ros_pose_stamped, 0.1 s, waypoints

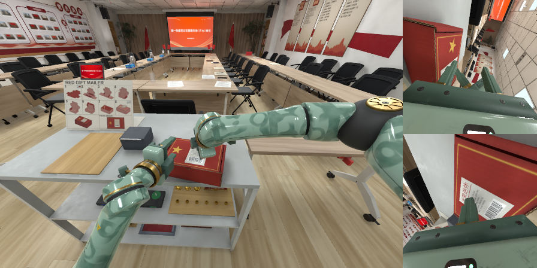R 640 -2 101, 59 17 -79, -76 -20 -61, 0. L 582 92 151, 94 -28 -20, 19 -6 98, 56. Base. Head -1 35. Camera 225 -2 456, 82 -2 -57, -2 -100 0
right_pose: {position: {x: 0.6397, y: -0.0025, z: 0.1015}, orientation: {x: -0.751, y: 0.575, z: -0.191, w: 0.262}}
right_gripper: {position: 0.0000}
left_pose: {position: {x: 0.5816, y: 0.0916, z: 0.1512}, orientation: {x: 0.622, y: 0.461, z: 0.381, w: 0.506}}
left_gripper: {position: 0.0564}
base: {forward: 0.0000, left: 0.0000, turn_left: 0.000}
head: {pan: -0.022, tilt: 0.606}

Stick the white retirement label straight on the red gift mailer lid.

right_pose: {position: {x: 0.6358, y: -0.0004, z: 0.0875}, orientation: {x: -0.750, y: 0.577, z: -0.191, w: 0.262}}
left_pose: {position: {x: 0.6127, y: 0.1409, z: 0.1812}, orientation: {x: 0.635, y: 0.457, z: 0.368, w: 0.502}}
left_gripper: {position: 0.0704}
base: {forward: 0.0002, left: 0.0002, turn_left: 0.000}
head: {pan: -0.016, tilt: 0.605}
